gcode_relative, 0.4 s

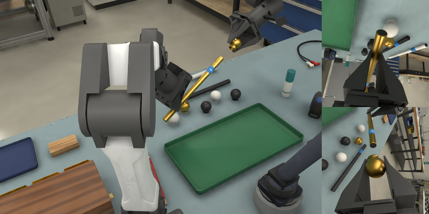R 369 -149 197, 7 89 -44, 25 41 87, 32. L 320 82 93, 17 -62 -77, 97 22 4, 15. Camera -239 373 614, 71 -31 -63, -46 -89 -7

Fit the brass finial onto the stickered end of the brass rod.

T1 G91 G1 X-2.1 Y17.8 Z-7.7 A5.1 B-0.7 C-4.2 S21.9
T2 G91 G1 X0.0 Y0.0 Z0.0 A0.0 B0.0 C0.0 S5.0
